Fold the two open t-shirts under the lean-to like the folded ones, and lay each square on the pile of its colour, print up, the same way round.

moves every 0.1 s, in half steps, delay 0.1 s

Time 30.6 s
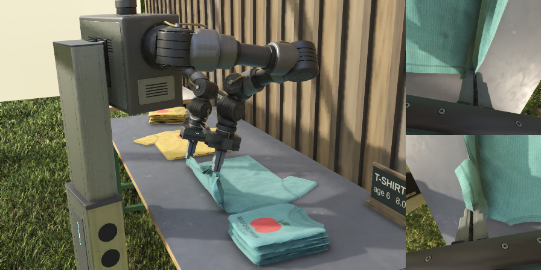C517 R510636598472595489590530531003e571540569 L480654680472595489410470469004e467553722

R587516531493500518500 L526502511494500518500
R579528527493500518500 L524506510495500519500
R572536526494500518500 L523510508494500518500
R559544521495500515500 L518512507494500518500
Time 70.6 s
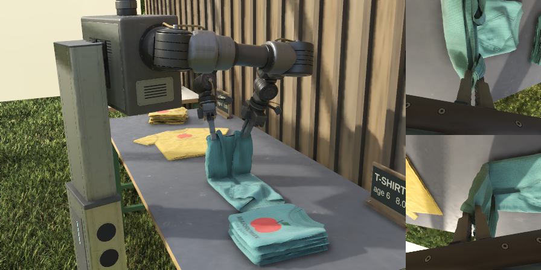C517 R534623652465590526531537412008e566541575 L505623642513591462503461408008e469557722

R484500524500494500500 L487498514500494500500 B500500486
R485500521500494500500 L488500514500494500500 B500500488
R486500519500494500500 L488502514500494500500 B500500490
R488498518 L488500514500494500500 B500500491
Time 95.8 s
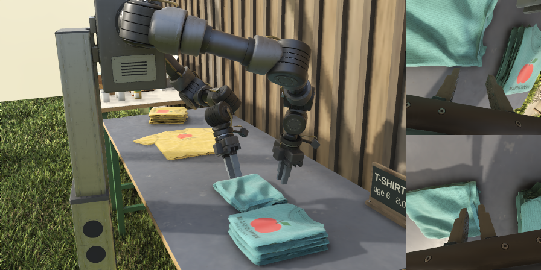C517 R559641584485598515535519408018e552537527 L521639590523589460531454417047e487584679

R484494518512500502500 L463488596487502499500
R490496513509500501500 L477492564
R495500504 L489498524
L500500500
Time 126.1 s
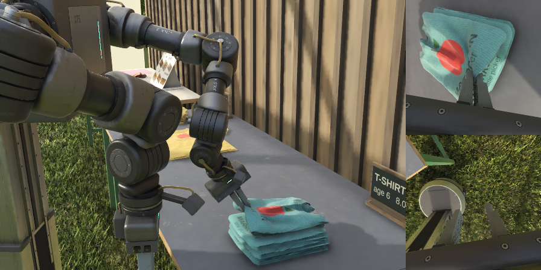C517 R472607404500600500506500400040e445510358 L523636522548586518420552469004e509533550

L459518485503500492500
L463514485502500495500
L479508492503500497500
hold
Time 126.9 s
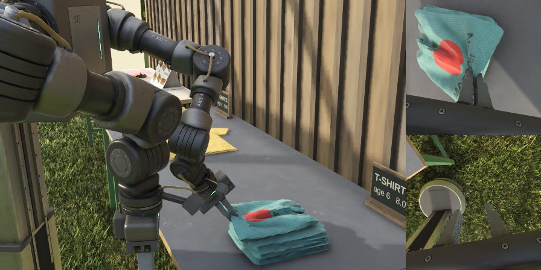C517 R472607404500600500506500400040e445510358 L515640518552583520423556471004e503541540

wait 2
L496508502497500503500
L494516501496500506500
L493518499497500508500
L493514499497500508510
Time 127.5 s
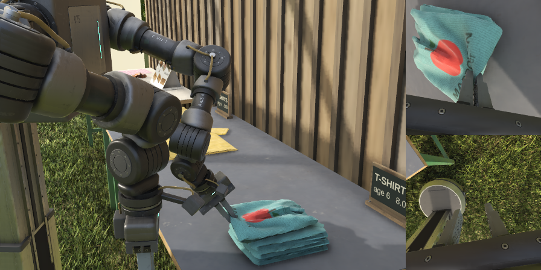C517 R472607404500600500506500400040e445510358 L514642518550585519421553470004e503542542

L496510500499500507500
L497506499499500503524
L503500501
L503496501498500501505
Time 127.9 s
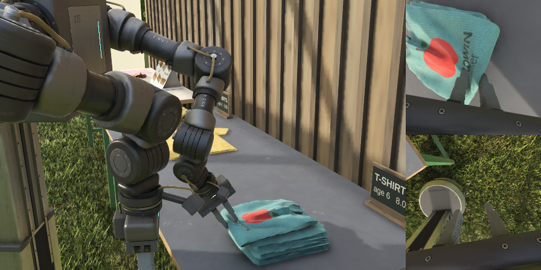C517 R472607404500600500506500400040e445510358 L513644518547586518419550469028e504542543

L501490502499500503500
L496486500500500504504
L490480498500500504500
L485472495497500503505
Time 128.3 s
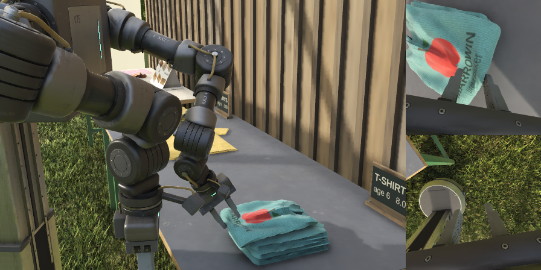C517 R472607404500600500506500400040e445510358 L513642518545588518418548469037e505540544

L477464492497500503500
L472458490498500505505e507464486
L469454487e505450470
L467452490500500504500e501448467
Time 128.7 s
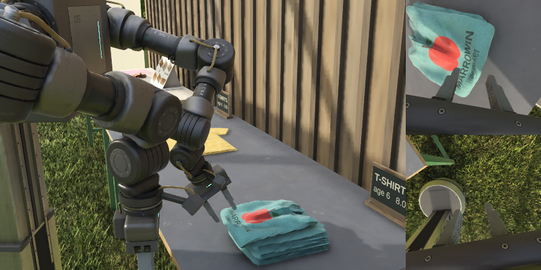C517 R472607404500600500506500400040e445510358 L509635517543589516417546468047e506536543

L477466492e500466480
Le501484493
hold
hold
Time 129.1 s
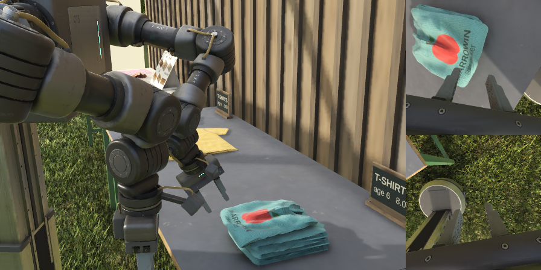C517 R472608404500600500506500400040e445510358 L504628515541590516416544468047e506529539

hold
L498500501 B500500505
B500500518
R501500502 B500500538
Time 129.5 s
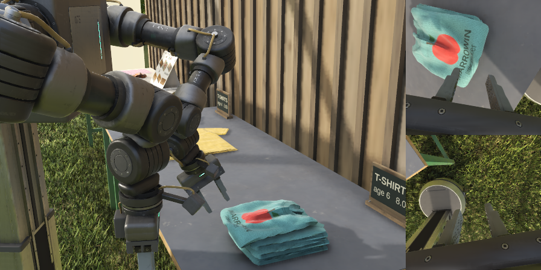C517 R473607405500600500507500400040e448510358 L504629516541590516416544467047e506529541

B500500554
R505498507 L503502507 B500500561
B500500559
B500500548
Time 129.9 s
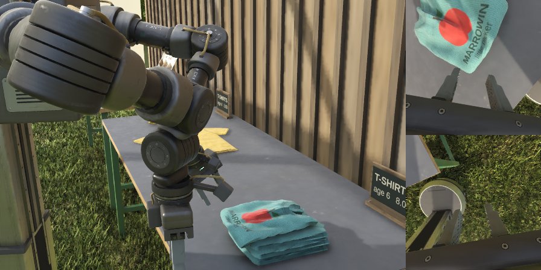C517 R487608415500600500520500402040e466510366 L503629530538590521421544457047e502529554

B500500529
hold
R495502493 L499498494
hold
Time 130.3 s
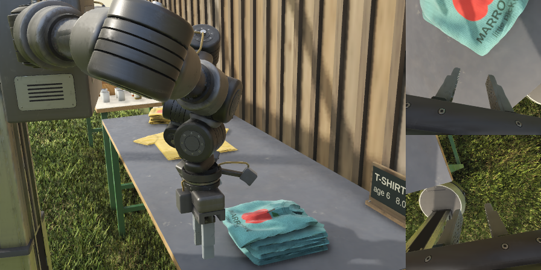C517 R496607425500600500530500404040e480510373 L501629541536590525426544449047e497529564

R500500500
hold
L499500503
hold
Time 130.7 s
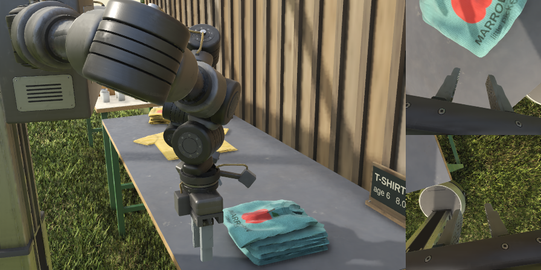C517 R495608424500600500529500404040e480510373 L501629540536590525426544449047e497529563

hold
hold
hold
R502504525506512498500 L495504498496506495500
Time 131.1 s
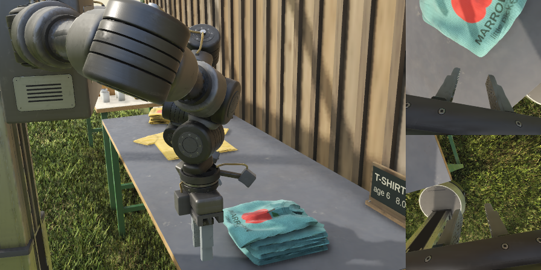C517 R495608424500600500529500404040e480510373 L501629539536590525426544449047e497529563

R503508549513522495503 L491508495491512493500
R503510559517528493500 L488510492490516491500
R503512559517528493504 L489508494489516489500
R505514557516528496500 L489508494489516489500
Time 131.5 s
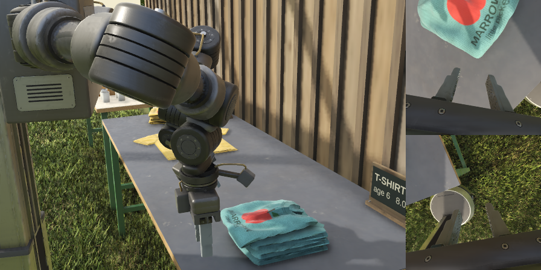C517 R496609432503600507517506402043e481512374 L499630539541589518424545452047e497530564

R506514556517530495500 L491510493489516489500
R508514555517530493500 L492510492489516489500
R506516556517528493500 L492510492490516491503e496524526
R506516556517528493500 L493508494490516491500e498524536
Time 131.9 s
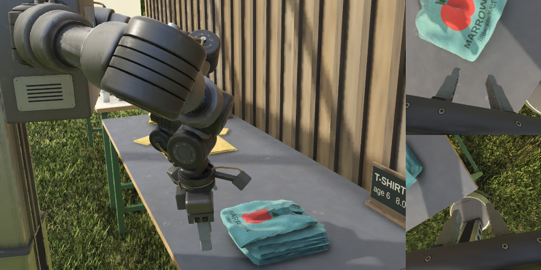C517 R497612444511598518495518402044e485518377 L497632537550586504422547458047e497534568

R507516553517528493503 L493510494489516489500e496532547
R508516551515528494500 L495510493487516490500e493530560
R508516549515528494504 L495510493488516492500e489528572
R510518550517528493500 L498510494489516489500e495516570
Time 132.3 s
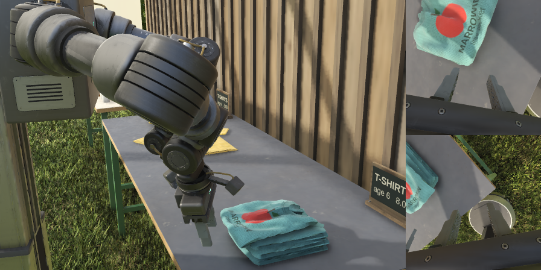C517 R499616455520595525476530407048e488524381 L496634535555583492421549463050e495540580

R510518548517528493500 L498508494489516489500e501492548
R508516540515522494500 L498506494490514491500e510466509
R506512530511516495500 L497506493491512495500e510468502
R506512525511512495500 L497504493493510494500e495504544
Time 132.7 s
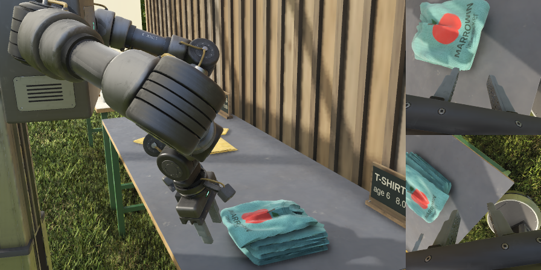C517 R501619464529591531462540417048e489531384 L496636534559578481421552468050e496538585

R508516534513512495500 L502504499497506493500e483532562
R510518544515516494500 L505506507503500492500
R510520550515518494500e496548517 L506508504507496491500
R511524545517520493500e492552517 L504510498509494492500
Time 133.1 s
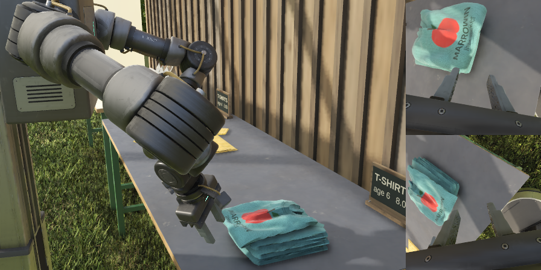C517 R503623472535587535456549425048e488539386 L496637535563575480423556470050e492545595

R513526540517520493500 L505512496511494491500
R512526538517518493500 L506512499511494491500
R512526543517518493500 L506510499509496492500
R512528543517518493503 L507510501509494492500
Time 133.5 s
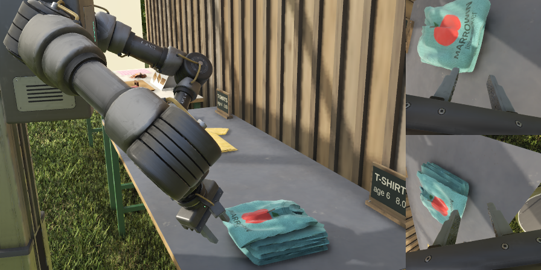C517 R506628480544581539449559437048e486551390 L497640534568572488428563471050e488554596

R514528542517520493500 L509510501511494489500
R513530540517520493500 L509512501511494489500
R515530539516520491500 L513512499509494492500
R514532538516518491500 L513512499509494492500
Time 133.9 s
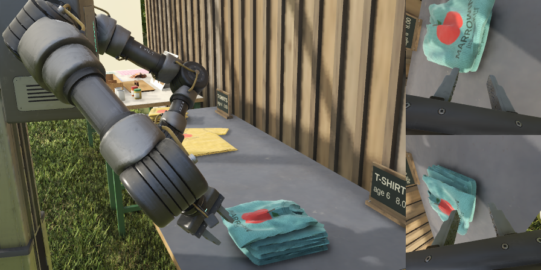C517 R508634489553574541444567452051e481565397 L499642535573568496434570473050e485560593

R515532539517518493500 L512512503511494491500
R515532539518520492500 L513510501511494491503
R516534537516520491500 L513512501509494492500
R515534535516520491500e478552555 L515512500509494492500
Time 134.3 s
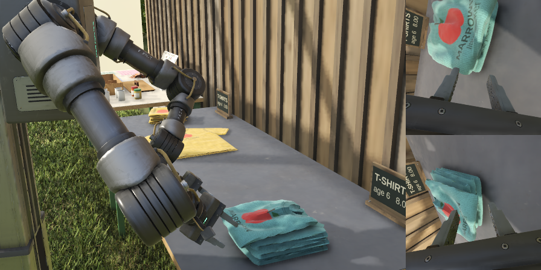C517 R511640496561567542442574466051e477574404 L502644535577564503438575476052e483564591

R510524524513514495500e487532540 L511508500508496492500
hold
R501502502
R500500500 L500500500
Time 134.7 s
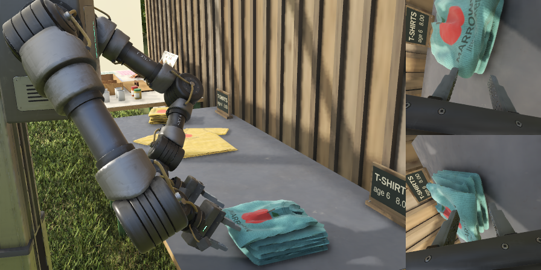C517 R513645501568561541442579478051e474581411 L504646535580560508443579478053e481566587

hold
R503502501 L504502500
R511508506 L513506501
R522510510 L525508502
R530510514 L533508506
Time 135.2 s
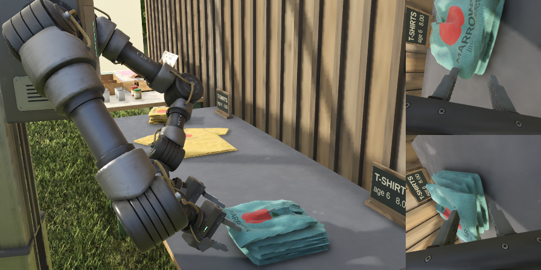C517 R515646501568561541442579478051e475581413 L506647535580560508443579478053e482565587

R533506512 L535504507
R533502512 L534500507
R531496511 L529496507500500500497
R525494509 L525494507
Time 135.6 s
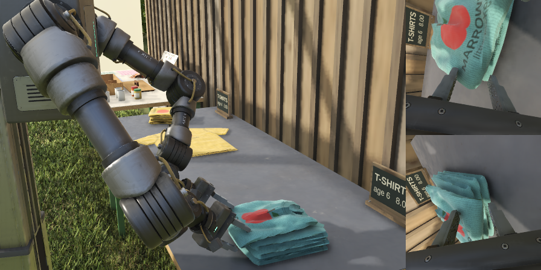C517 R521647504568561541442579478051e478580415 L513647536580560508443579478053e484563587

R517494508 L519494505
R509496505 L512496502
hold
hold
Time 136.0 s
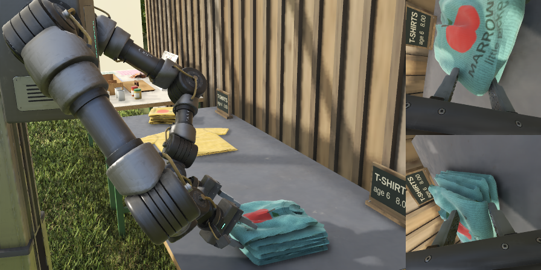C517 R524647505568561541442579478051e479579416 L516647537580560509443579478050e484562588

R500500500500500500492 L497500499500500500493
hold
L500502500
R500500500500500500497
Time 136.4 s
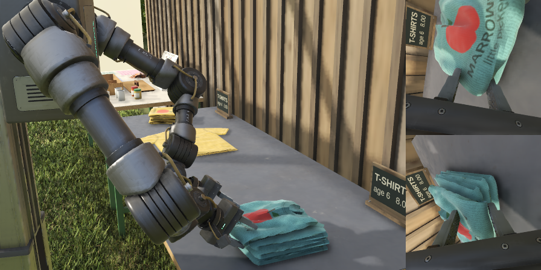C517 R524647505568561541442579478044e479579416 L516647537580560509443579478043e484562588

R500500500500500500490
hold
R500500500500500500509
hold
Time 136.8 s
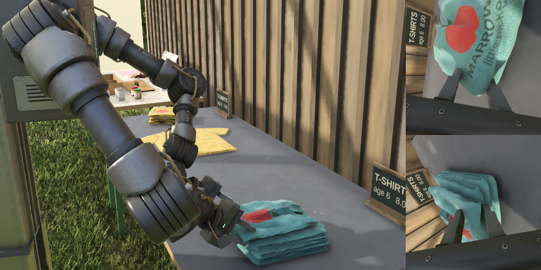C517 R524647505568561541442579478033e479579416 L516647537580560509443579478043e484562588

hold
hold
R500500500500500500493 L498500501500500500493
R497502499 L497502499
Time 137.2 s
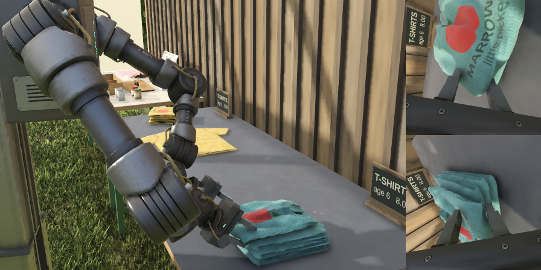C517 R525647505568561541442579478039e479579416 L516647537580560509443579478043e484562588

R495504498500500500490 L497504497500500500490
R495506498 L495504498500500500490
R495504498499500498492 L496504500500500500490
R496504500 L496504500
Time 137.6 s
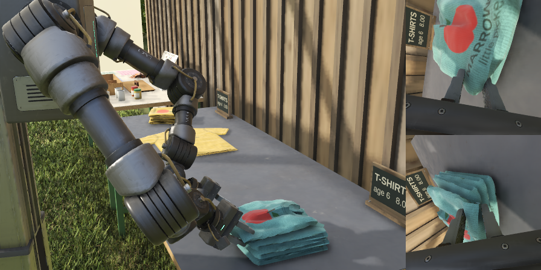C517 R524648505568561541443579478021e478580416 L515648536580560509443579478023e484563587

R496504500500500500493 L497504499500500500491
R495506498 L495504498
R495504498500500500494 L495504498500500500494
R497504497
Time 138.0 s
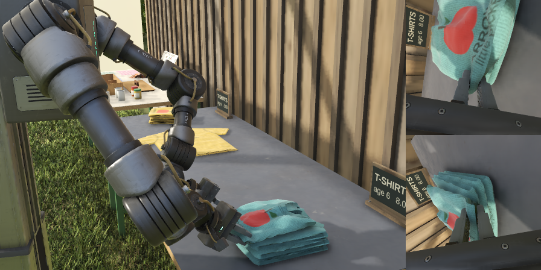C517 R523648504568561541443579478010e478580416 L515648536580560509443579478010e484563586

L497504499
R497504499
hold
hold
R500502500499500503495 L497502499499500503495
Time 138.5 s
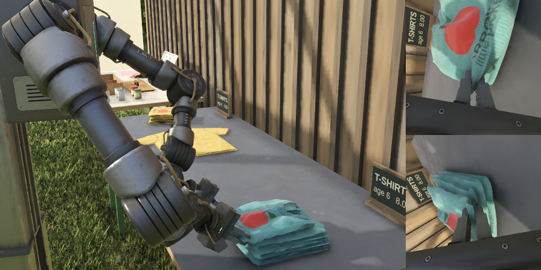C517 R523649504568560541443579478010e477581416 L514648536580559509443579478009e484563586

R500500500499500503495 L497502499499500503495
R500500500498500501495 L497502499499500503495
hold
hold
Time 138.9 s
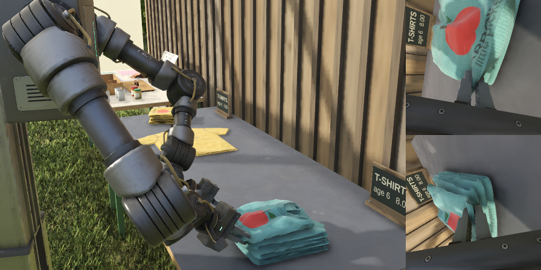C517 R523648504568561541443579478008e478581416 L514648536580560509443579477008e484563586

L498504501501502502500
hold
hold
hold
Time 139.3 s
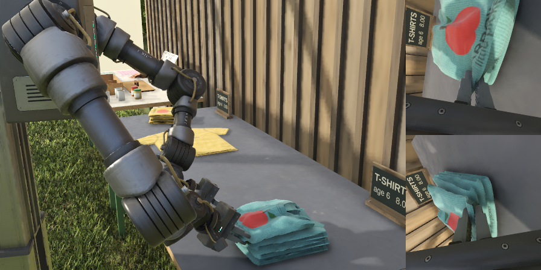C517 R523648504568561541443579478008e478581416 L514648536580559508443579478008e484563586

L497504499
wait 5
Le495508513
hold
Le490512517
hold
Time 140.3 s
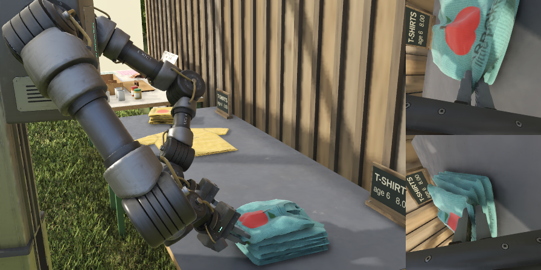C517 R523648504568561541443579478008e478581416 L514648536580559509443579478008e483564588

Le488514514
R500498500499500503500 L497498499499500503500
R502488499498500505500e513486495 L494490501499500507500
R506480499496500506500e518480492 L494480501497500508500
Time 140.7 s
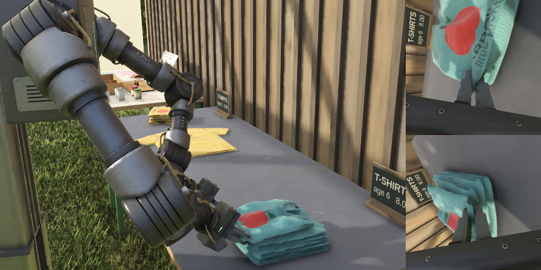C517 R523648504568561540442579478008e478580415 L514648536579560509443579478008e481566591

R509474501496502506500e518480492 L494476502499500507500
R512470502496502506500 L496470502499498507500
R512466503496502506500 L498466501499498507500
R513464505497500508500 L501464502497498508500
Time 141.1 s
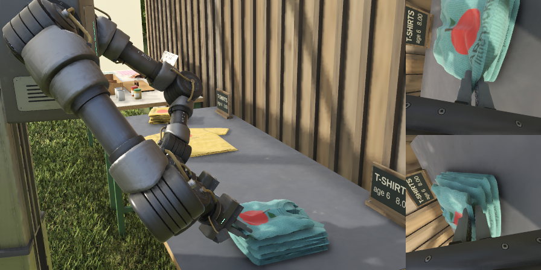C517 R524643504566565538439576477008e481577414 L513643536576564508439576477007e480566596

R516460506494500511500 L506460504496498510500
R520452507493502514500 L513454505497498512500
R524448510493502514500 L521448508497500514500
R529444512493502514500 L529442512495500515500
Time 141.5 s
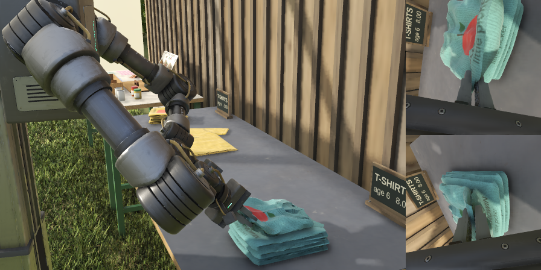C517 R528634506561572535433569474008e487571413 L515634537570571508433569474007e470573607

R531442513493500514500e530486531 L534440514495498513500
R533440512493500514500e539484546 L539438516497498512500
R535442511493502514500 L541438515497498512500
R538442512491502515500 L541438515497498512500
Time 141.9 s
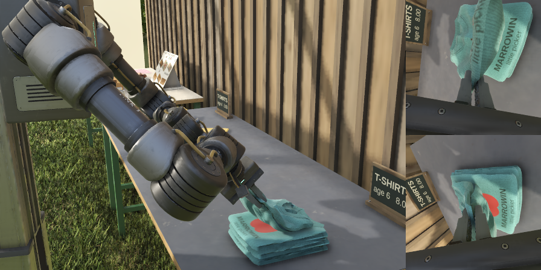C517 R534623508555577532428563472008e492569418 L521623539563577507427562472007e456585607

R541440515491500515500 L543436514497498512500
R545438518493500514500e565432561 L546434517497498512500
R547438519493500514500e570408553 L550434520496498510500
R552436519493502514500e567394550 L554434519496498510500
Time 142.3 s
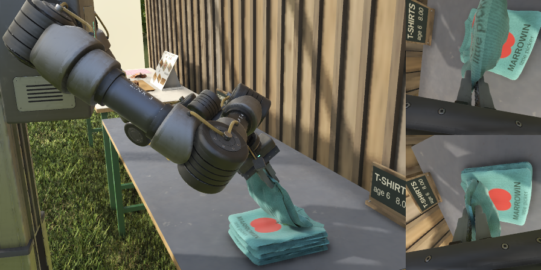C517 R542610511548583528422555470008e503561430 L530611543555583505421554470007e448594589

R554438520493500514500e556394546 L555434518497498512500
R554444520493500514500e547396543 L555442518497498512500
R554452520492500512500e537402547 L555450518497500512500
R554460520494500511500e528412545 L554458519496500510500
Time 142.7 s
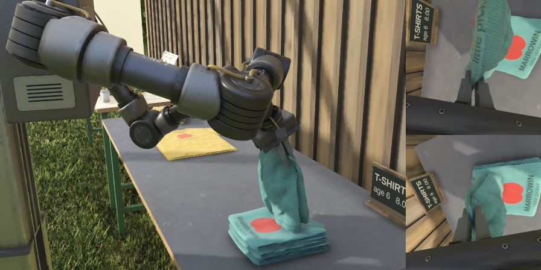C517 R553598515540589524417546468008e515539439 L541598548548588503417546468007e455590574

R555466522497500508500e520420542 L554462520497500508500
R555470522498500505500e512438545 L555470522498498505500
R555472522498500505500 L555472522500500504500
R557476521498500505500 L554476520498500505500
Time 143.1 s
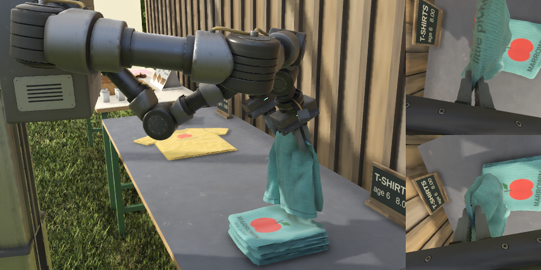C517 R566590519534592521414540467008e519521451 L554590552541591501414539467007e469580569

R557480521498500505500 L556478520498500505500
R557486521498500505500 L557484521498500505500
R557490521498500505500 L558488523498500505500
R541494515 L542492517
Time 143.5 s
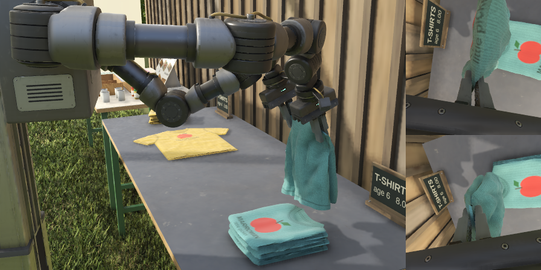C517 R578586524530593520413535466008e518516467 L565586557537593500413535467007e479570569

R520496507498502501500
R504498498
hold
hold
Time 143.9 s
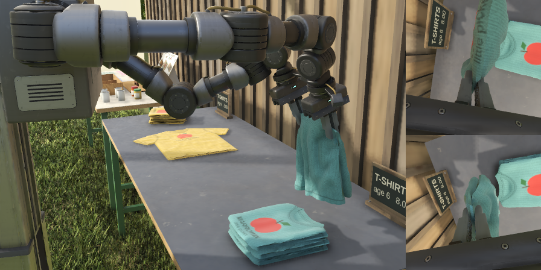C517 R582586526529594519412534466008e517515472 L569586558537593499412534466007e480568570

hold
hold
L502500504
R498500501 L501500502
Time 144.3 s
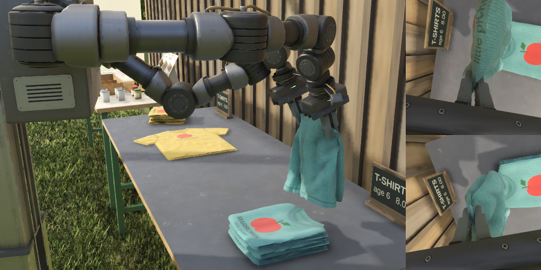C517 R582586525529594519412534467008e518515472 L569586558537593499412535466007e480568570

hold
hold
R500500500
hold
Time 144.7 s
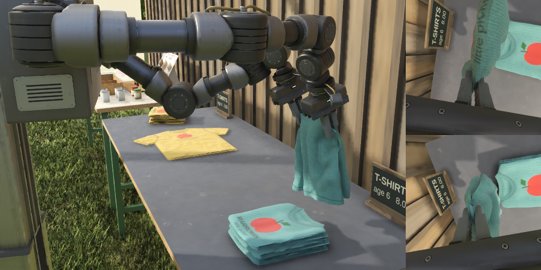C517 R582586525529594519412534467008e517515472 L569586558537593499412535466007e480568570

hold
hold
hold
hold
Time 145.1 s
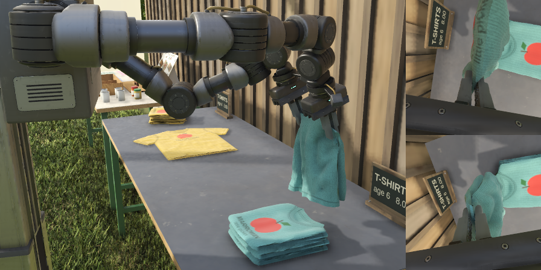C517 R582586526529594519412534467008e517515472 L569586558537593499412535466007e480568570

hold
hold
hold
hold
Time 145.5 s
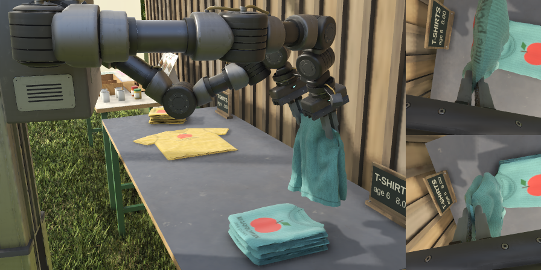C517 R582586526529594519412534467008e517515472 L569586558537593499412535466007e480568570

hold
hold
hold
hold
